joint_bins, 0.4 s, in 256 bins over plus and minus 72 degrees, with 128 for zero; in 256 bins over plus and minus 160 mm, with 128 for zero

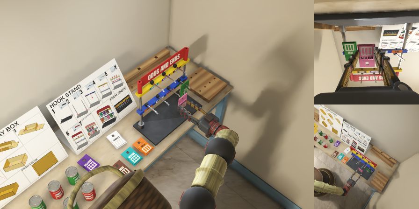R joints 58 22 62 58 105 78 -144, 621 -447 114, 97 22 0, -22 97 -1, 50. Torso joints 58. Base. Camera -220 281 1481, 53 -35 -78, -54 -84 1

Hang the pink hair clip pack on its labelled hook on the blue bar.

128 128 128 128 128 128 128 91 128 128 128 128
